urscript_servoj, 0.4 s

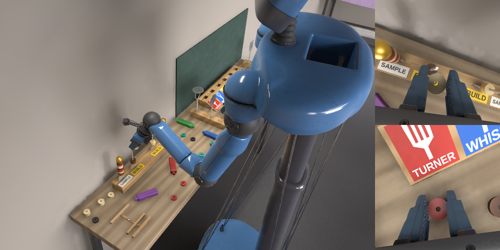R joints 67 6 77 21 -61 133, 332 -620 19, 44 -23 -87, -45 -89 0, 28. L joints -20 13 102 -5 -85 -160, 583 49 204, 49 -9 -87, -2 -100 9, 28. Torso joints 782. Base. Camera -54 1046 1296, 27 -72 -64, -93 -38 3
servoj([1.1615, 0.1042, 1.3438, 0.3702, -1.0608, 2.3268]) # right
rq_move(180) # right
servoj([-0.3555, 0.2233, 1.7749, -0.0867, -1.4855, -2.8003]) # left
rq_move(180) # left
set_torso([0.782])
set_base([0.000, 0.000, 0.0000])

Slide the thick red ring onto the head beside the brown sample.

servoj([1.1606, 0.1052, 1.3427, 0.3695, -1.0605, 2.3276]) # right
rq_move(255) # right
servoj([-0.3465, 0.2512, 1.7276, -0.0824, -1.4659, -2.8068]) # left
rq_move(252) # left
set_base([0.000, 0.000, 0.0003])
